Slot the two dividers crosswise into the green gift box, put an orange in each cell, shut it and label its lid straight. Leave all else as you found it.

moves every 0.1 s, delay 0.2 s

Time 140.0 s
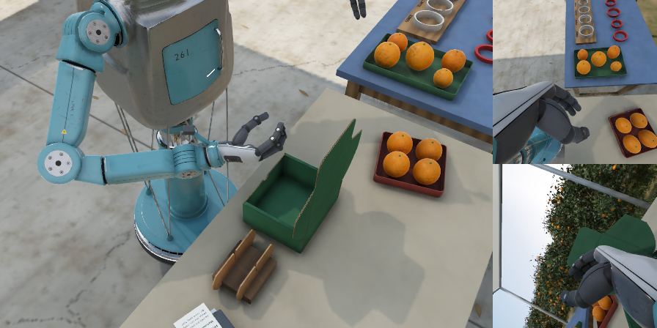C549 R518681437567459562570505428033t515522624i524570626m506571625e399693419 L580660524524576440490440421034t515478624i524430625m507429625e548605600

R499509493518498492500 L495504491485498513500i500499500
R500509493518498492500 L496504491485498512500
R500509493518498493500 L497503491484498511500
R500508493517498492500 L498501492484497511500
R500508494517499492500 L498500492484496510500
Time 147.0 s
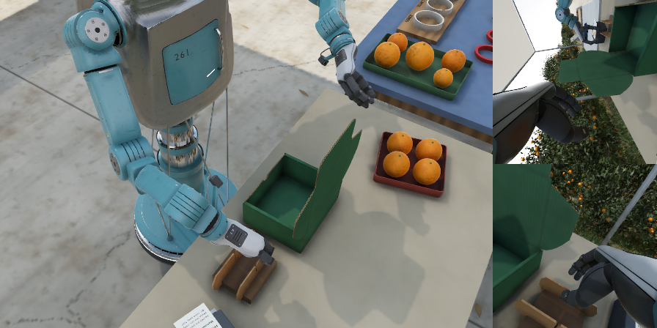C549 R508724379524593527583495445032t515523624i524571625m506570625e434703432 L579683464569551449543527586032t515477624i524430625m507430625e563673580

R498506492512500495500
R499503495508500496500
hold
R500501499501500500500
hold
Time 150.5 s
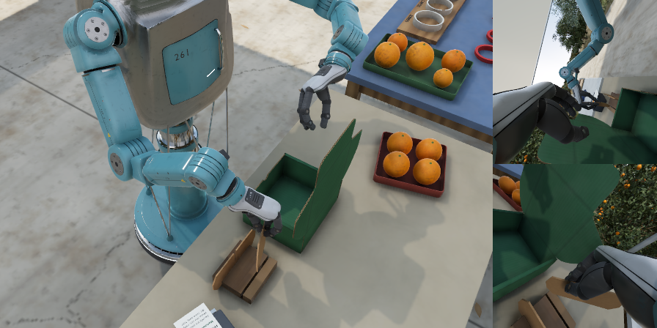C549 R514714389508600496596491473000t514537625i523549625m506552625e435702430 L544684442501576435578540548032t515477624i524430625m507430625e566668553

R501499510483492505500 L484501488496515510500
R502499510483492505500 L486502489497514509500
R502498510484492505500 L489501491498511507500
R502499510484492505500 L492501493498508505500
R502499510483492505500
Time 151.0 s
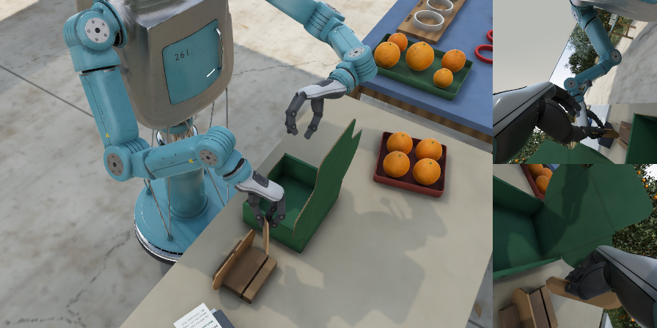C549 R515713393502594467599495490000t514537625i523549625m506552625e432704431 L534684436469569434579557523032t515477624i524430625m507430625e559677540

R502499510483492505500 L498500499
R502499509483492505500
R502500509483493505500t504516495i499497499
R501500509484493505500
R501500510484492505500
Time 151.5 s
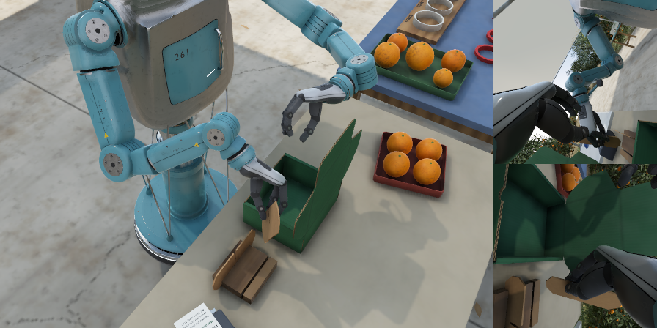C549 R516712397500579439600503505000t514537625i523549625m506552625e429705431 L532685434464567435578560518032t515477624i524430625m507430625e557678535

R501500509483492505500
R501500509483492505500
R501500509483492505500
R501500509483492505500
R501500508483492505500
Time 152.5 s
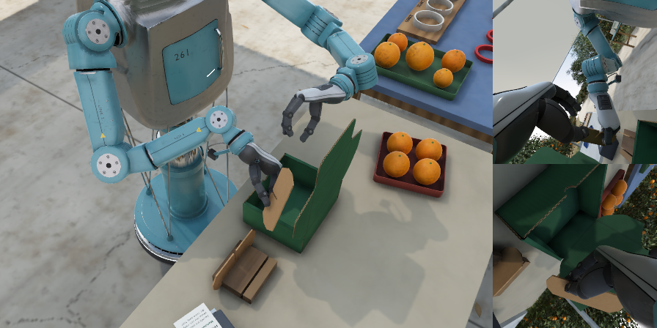C549 R517710405513530406592531523000t515538625i523550626m506552625e423705430 L532685434464567435578560518032t515477624i524430625m507430625e557678535

R501500507483492505500
R501500507483492506500
R500501507483492505500
R500501507484492505500
R500501506484493505500
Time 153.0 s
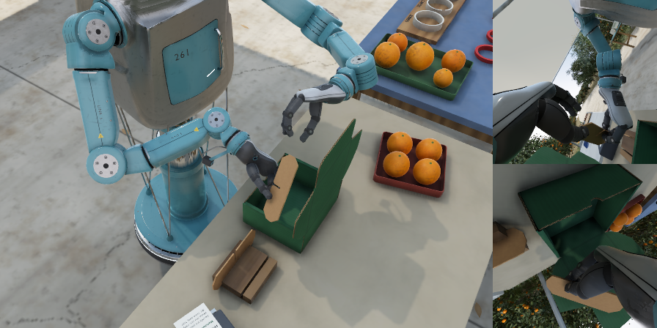C549 R518709409525501403585547523000t515538625i523550626m506552625e420705429 L532685434464567435578560518032t515477624i524430625m507430625e557678535

R501500506485493505500
R500500505488494504500
R500500503492496502500
R500500501496498501500
hold
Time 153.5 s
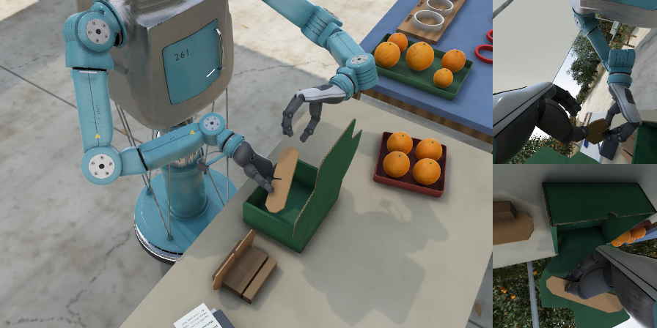C549 R519709412538479410578559519000t515538625i523550626m506552625e417704428 L532685434464567435578560518032t515477624i524430625m507430625e557678535

hold
hold
L502504496499503502500t500495500i500505500m500505500
L502509491498505503500
L499514486498505504500t500495500i500505500m500505500
L496516484499505503500t500495500i500505500m500505500
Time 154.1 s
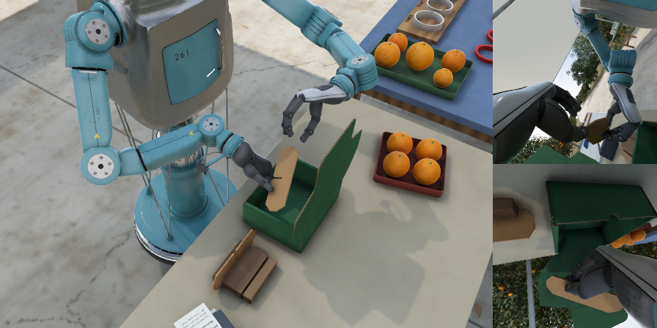C549 R519709413539478411578560519000t515538625i523550626m506552625e416704427 L533685434462566435578561517031t515476624i524430625m507431625e556678534

L493515485t500495500i500505500m500505500
L492512488t500496500i500505500m500505500
L495507493t500495500i500505500m500506500
Lt500495500i500505500m500506500
Lt500495500i500505500m500506500
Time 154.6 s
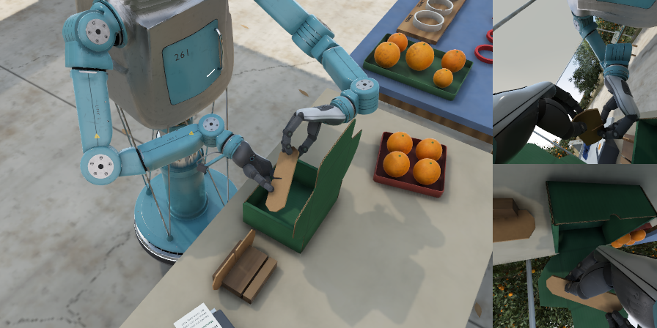C549 R519709413539478411578560519000t515538625i523550626m506552625e416704427 L530692427455563437576564510015t516468625i524439625m507439626e549678523

Lt500495500i500506500m500506500
Lt499495500i500506500m500505500
Lt499495500i500505500m500501500
Rt503512496i500497499m500496498 Lt500495498i499502499m499503498
Rt501504499i500499500m500499500 Lt501490496i499503498m499505497
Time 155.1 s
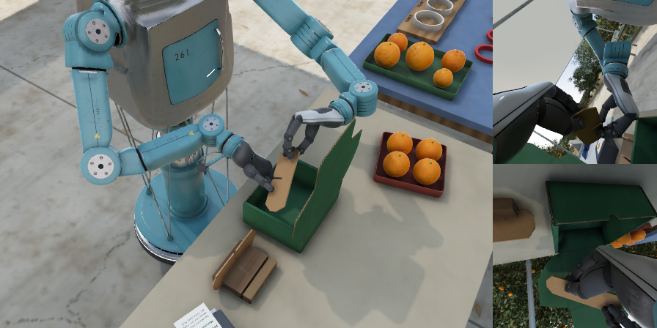C549 R519709413539478411578560519000t515538625i523550626m506552625e416704427 L530693426455563437576564510001t515463625i524446626m507447626e549678522

R500500501t500499500i500501500m500501500 Lt502487495i498505497m499508496
Rt500499500m500501500 Lt502487495
R499501502t500498500i500502500m500502500 Lt501487495i498507497
R496502509t500498500m500502500
R492504516501501500500t500495499i499507500m500506499
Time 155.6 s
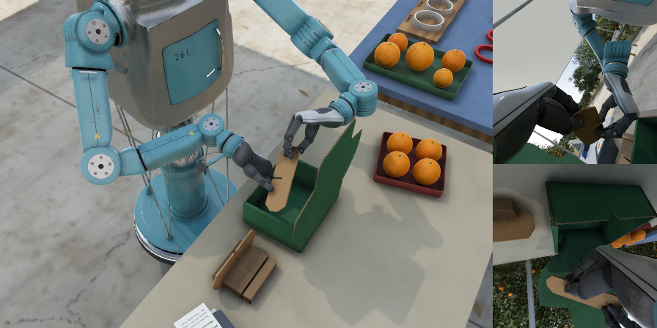C549 R519709413539478411578560519001t515536625i524552626m506553626e416704427 L530693426455563437576564511000t515461624i524447625m506448626e549678522

R487506519505503498500t500490500i500515501m500510500
R483507516509505497500t500487500i500517501m500514500
R484506502513506496500t500491500i500512499 L499498502499498498500
R488503489516507495500 L497496504498496495500e510503517
R490501482517508495500t501499500 L495493506497493492500
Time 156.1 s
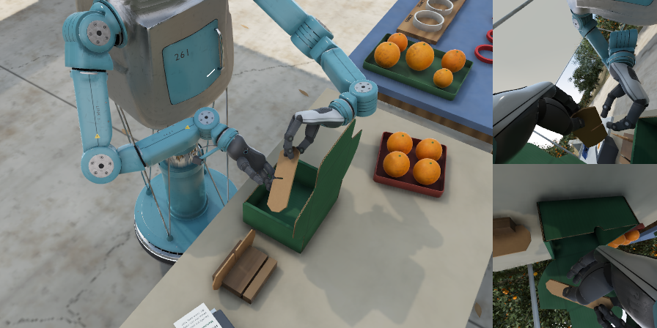C549 R513711420535483408580557520022t515527625i524565627m506564625e414707432 L530693426455563437576564511000t515461624i523447625m506448625e549678522

R491501481517509495500 L493490508497490489500
R491501480517509494500 L492488510496489487500
R491501481518508494500 L491488511496489486500
R491501481518508495500 L490489510495488486500
R491501482517508495500 L490491510495488486500
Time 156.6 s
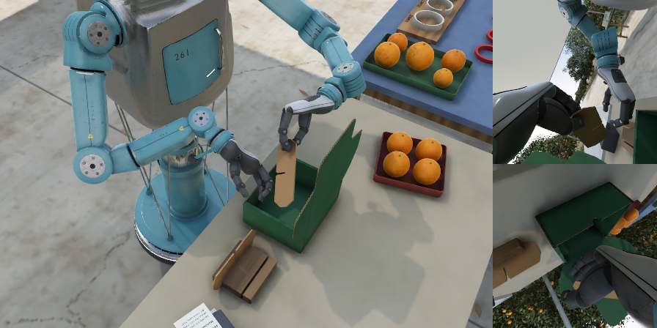C549 R507714411521510403588542523032t515523625i523570625m506570626e410707431 L528689429476566429583552519000t515461624i523447625m506448625e556679535

R492501483517508495500 L491493510496488486500
R492501483517508495500 L491495510496489487500
R493501484517508495500 L490499510495490487500e508485510
R494502485516508495500 L490502510496490487500e501502506
R494501486516508495500 L491503509496489487500e493520502
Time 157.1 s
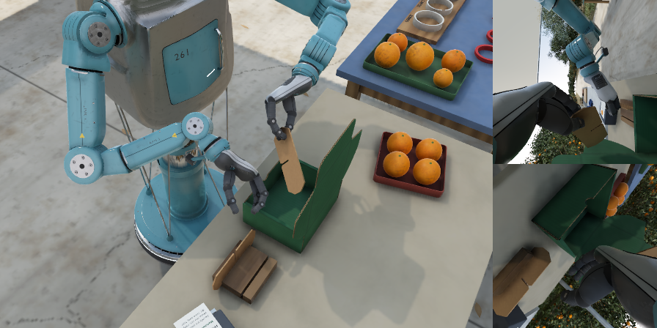C549 R502715402509539409594526521032t515523625i523570625m506570626e408705429 L524684434509562422588531535000t515461624i523447625m506448625e564670546

R494501486517508495500 L492506508495488486500e487530499
R495501486517508495500 L492508508495487486500e484532498
R496501487517508495500 L493509508495487486500
R496501488517508495500 L493509508495488486500
R496502488517508495500 L494509507496489487500
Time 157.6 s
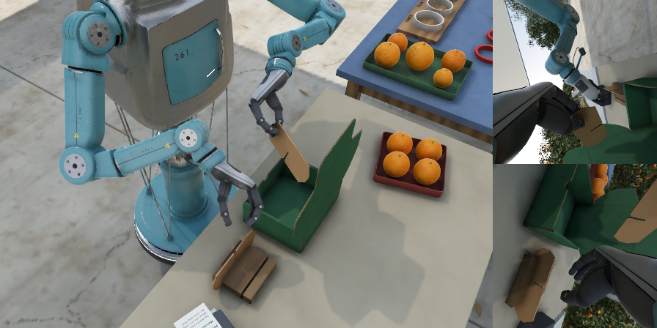C549 R499717395501565424599512512032t515523625i523570625m506570626e407703427 L520687439539549422585513551000t515461624i523447625m506448625e560680547

R496502488517508494500 L495508506497491490500i499506498m499508496
R495502488517508494500 L496506504497494493500
R495502488517508495500 L498502502498497496500
R496502487517508495500
R496503487517508495500 L500501500500499499500
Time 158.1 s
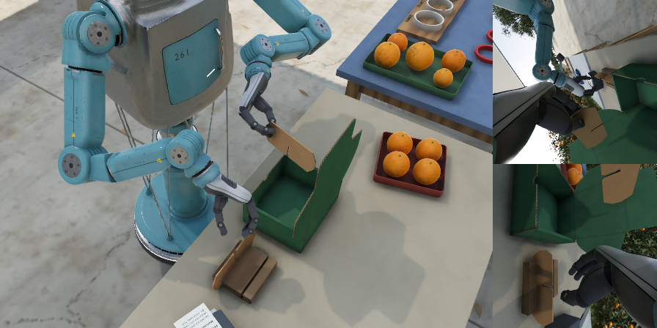C549 R496719390500586448600500499032t515523625i523570625m506570626e407702426 L518690443560534428576501564000t515461624i524447625m506448625e552692545

R495503488517508495500
R495503488517508495500
R495503488517508495500
R495503487517508495500
R495503487517508495500
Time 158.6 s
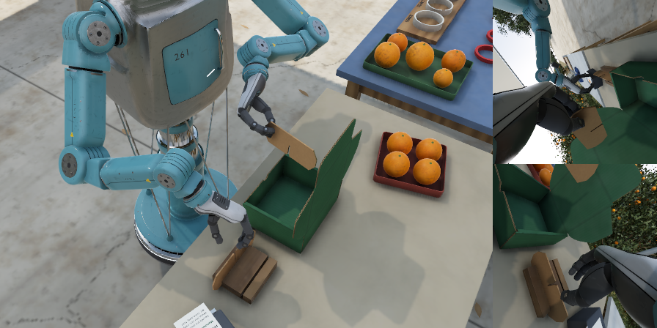C549 R494721384503597478598493483032t515523625i523570625m506570626e408701425 L518691443562532429575500566000t515461624i524447625m505448625e551693545

R495504487517509495500
R494504488517509495500
R494504488517508495500
R494504487517508495500
R495504487517508495500
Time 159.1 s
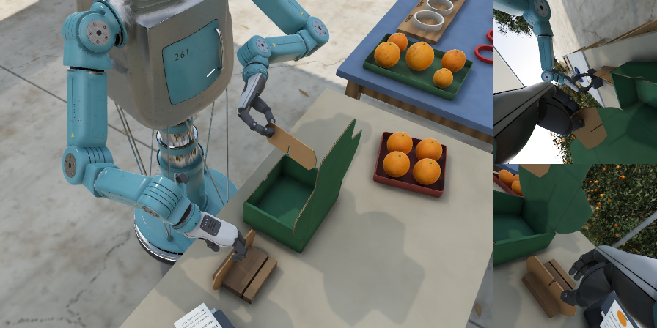C549 R491723379512599509594492466032t515523625i523570625m506570626e410700423 L518691443562533429575500566000t515461624i524447625m505448625e551693545

R495505488517508495500
R495505489516508495500
R494504489515508495500
R495504491512506496500
R497503494509504497500
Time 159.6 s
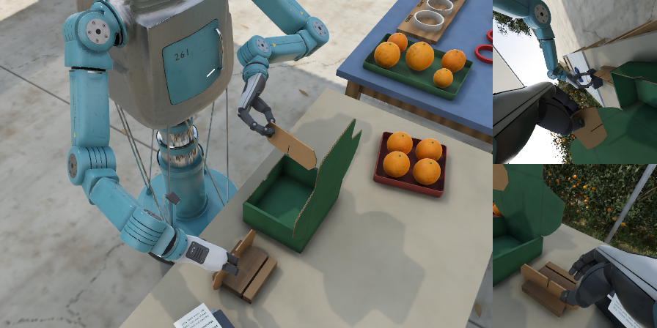C549 R489725373524590536587497450032t515523625i523570625m506570626e413698421 L518691443562533429575500566000t515461624i524447625m505448625e551693545

R499501497
R500500499501501500500
hold
hold
R502507503t500507500i501496500m501495500
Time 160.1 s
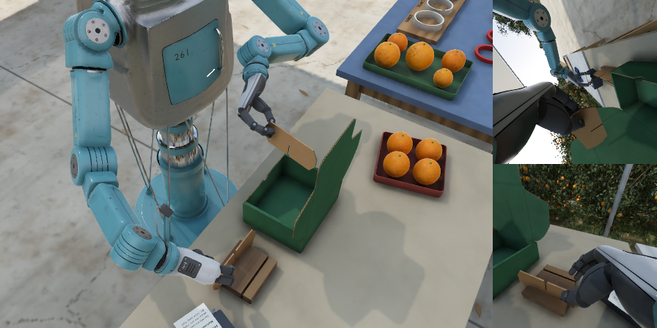C549 R488725371531583547583500445032t515523625i523570625m506570626e415697420 L518691443562533429575500566000t515461624i524447625m505448625e551693545

R504514507
R506518510i500496500m500495500
R506518511t500505500i500496500m500494500
R506517510t500505500i500496500m500494500
R505515508t500505500i500496500m500494500
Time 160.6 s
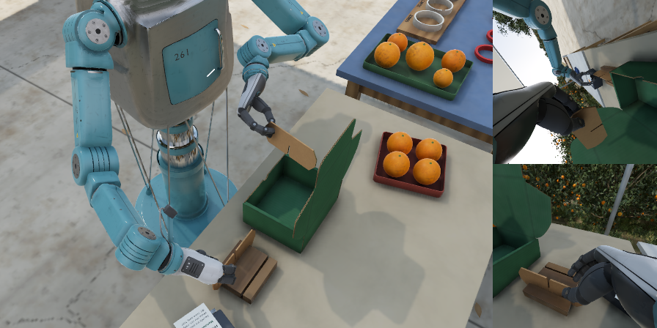C549 R489730374531583546583500444022t516529625i524567625m507565626e415699422 L518691443562533429575500566000t515461624i524447625m505448625e551693545

R503508504t500505499i500495500m500494499
Rt499505499i500495500m500494499
R500500500t499505500i500495500m500495500
Ri500495500m500495500
Rt500503500i500495500m500496500
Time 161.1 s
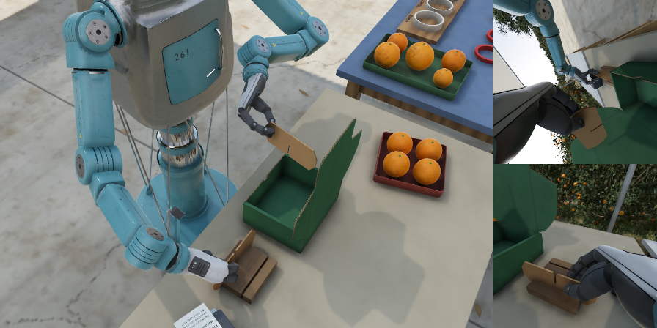C549 R491736377531583546583500444007t515536624i524560625m507556625e415702425 L518691443562533429575500566000t515461624i524447625m505448625e551693545

Rt500499500i500495500m500500499
R500499500i500495500m500501500
R500491501t501506498i499499499m499497498
R500480500t501512496i499498498m499494498
R500466500t502516495i498497498m499492497
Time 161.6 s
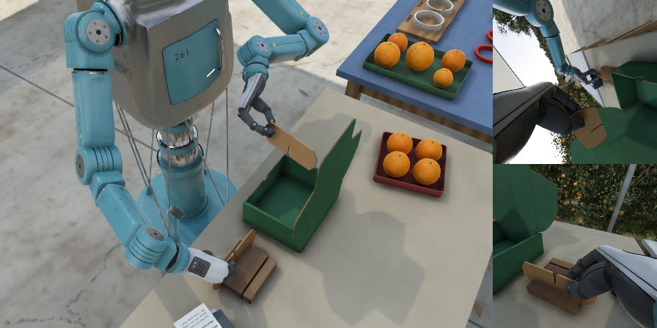C549 R491736377531583546583500444002t515537625i524553626m507554625e416702425 L518691443562533429575500566000t515461624i524447625m505448625e551693545

R501455502t501513496i499495498
R505451511500505500500
R510454522500510500500i499493497
R517466536501513500500
R522480544501514500500e505518521
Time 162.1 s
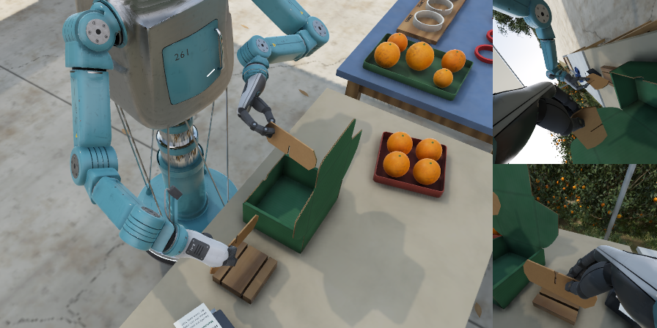C549 R492717379532583545582500442000t515540624i524554625m506552625e414699423 L518691443562533429575500566000t515461624i524447625m505448625e551693545

R525497547500512499500e509521527
R527507547500508499500e511520528
R529508548500505499500
R531504547
R530501545i498495498
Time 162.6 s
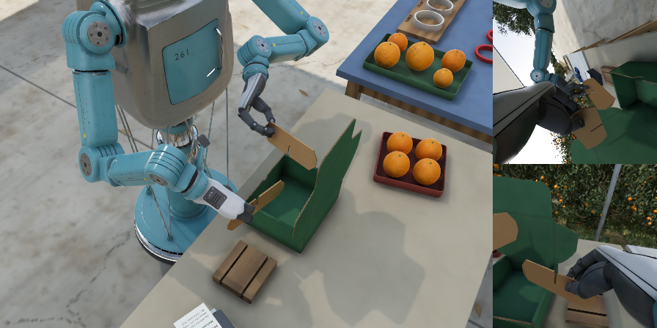C549 R504709400541583537567500426000t515540624i524553625m506552625e416708434 L518691443562533429575500566000t515461624i524447625m505448625e551693545

R528499542501500500500
R522499533 Lt500487496i498507497m500507497
R515499523e510501505
R507500511e503499499
R502500503
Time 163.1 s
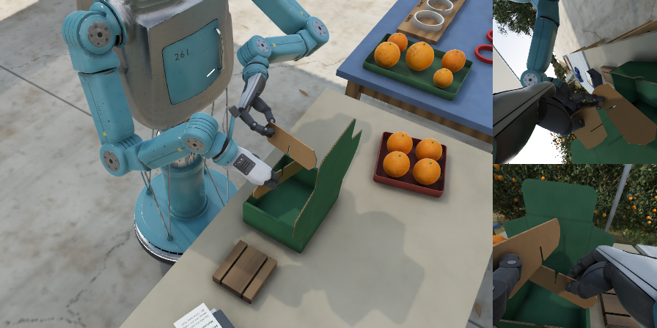C549 R519710423542583536565500424000t515540624i523554625m506552625e426713444 L518691443562533429575500566000t515461624i524447625m506448625e551693545

hold
Rt500512496m500493496
hold
R500500500498499499500 L500504500500502499500
R500500500497498498500 L499508501500504498500
R499500501496497498500 L500511501499504497500
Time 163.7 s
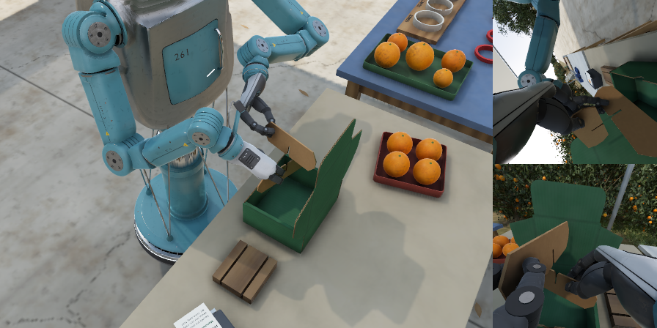C549 R521710426542583537566500424000t515540624i523554625m507552625e427712443 L518691443562533429575500566000t515461624i523448625m506448626e551693545

R499499501495497497500 L500512500499504498500
R500500501495498497500 L499512500
R500500500496498498500 L500512500500501499500
L500513500
L500514500
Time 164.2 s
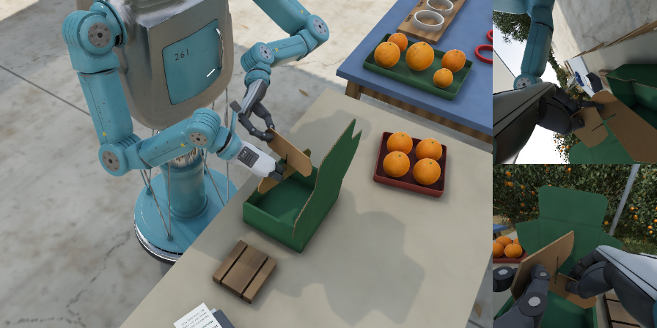C549 R521710426545584532569491428000t515540624i523554625m507552625e424713444 L517696443558530425579498561000t515461624i523448625m506448626e551693549

Rt499512495i500496498 L500516500
L500518500
L500519500
L500519500
L500518500
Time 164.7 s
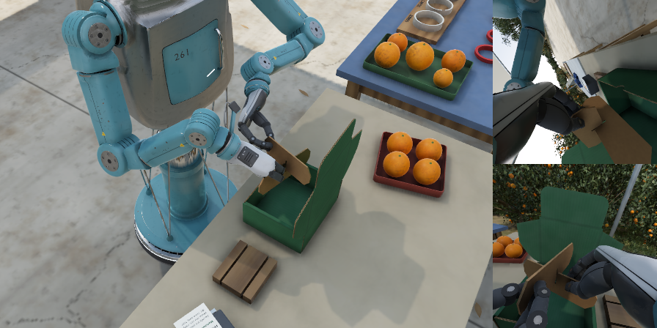C549 R521710426545584531569489429000t515540624i524554625m507552625e424713443 L517704443559529424579498561000t515461624i523448625m506448626e549697552

L500516500
L500509500
L500504500
hold
hold
